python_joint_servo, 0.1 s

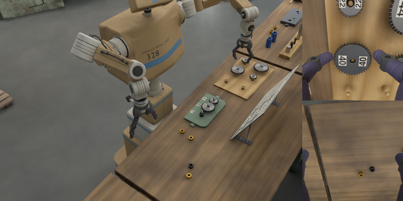R joints -27 141 22 126 -50 25 68, 315 -354 237, 0 0 -100, 0 100 0, 126, tips 0 -74 146, 0 74 147. L joints 108 81 -122 106 -74 -1 -57, 281 506 93, 0 -1 -100, 99 15 0, 60, tips 0 39 146, 0 -38 146. Torso joints 554. Base. Camera 1055 -968 1308, -54 49 -69, 71 70 -6
right.servo_j([-0.476, 2.460, 0.388, 2.201, -0.868, 0.438, 1.192])
right.gripper.move(0.126)
right.move_thumb(0.000, -0.074, 0.146)
right.move_index(0.000, 0.074, 0.147)
left.servo_j([1.885, 1.408, -2.137, 1.855, -1.296, -0.020, -0.993])
left.gripper.move(0.060)
left.move_thumb(0.000, 0.039, 0.146)
left.move_index(0.000, -0.038, 0.146)
torso.move(0.554)
base.move(0.000, 0.000, 0.000)

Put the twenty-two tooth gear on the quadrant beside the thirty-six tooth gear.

right.servo_j([-0.477, 2.461, 0.388, 2.200, -0.868, 0.438, 1.192])
left.servo_j([1.879, 1.466, -2.129, 1.708, -1.303, -0.005, -1.205])
